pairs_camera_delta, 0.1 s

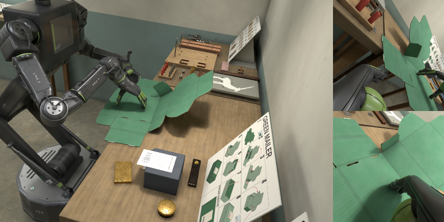R -167 -32 1258, -15 84 53, 97 2 25, 96, tips 16 -12 123, 21 106 124, 4 107 125, -12 107 122, -28 104 102. L -204 -163 1514, -22 56 -80, -91 -41 -4, 96, tips 15 12 123, 21 -104 125, 4 -106 125, -13 -107 121, -28 -104 102. Base. Camera 1507, 10 -84 -54

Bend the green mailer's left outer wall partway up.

R: position x=-3 y=+9 z=+5 rotation rx=-0.3 ry=-1.4 rz=+2.2 thumb thumb_x=+0 thumb_y=+0 thumb_z=+0 index index_x=+0 index_y=+0 index_z=+0 middle middle_x=+0 middle_y=+3 middle_z=+1 ring ring_x=+0 ring_y=+0 ring_z=+0 little little_x=+0 little_y=+0 little_z=+0 | L: position x=+25 y=+5 z=-3 rotation rx=-0.4 ry=-1.6 rz=-0.9 thumb thumb_x=+0 thumb_y=+0 thumb_z=+0 index index_x=+0 index_y=-1 index_z=+0 middle middle_x=+0 middle_y=+0 middle_z=+0 little little_x=+0 little_y=+0 little_z=+0 | base forward=+0 left=+0 turn_left=+0.0
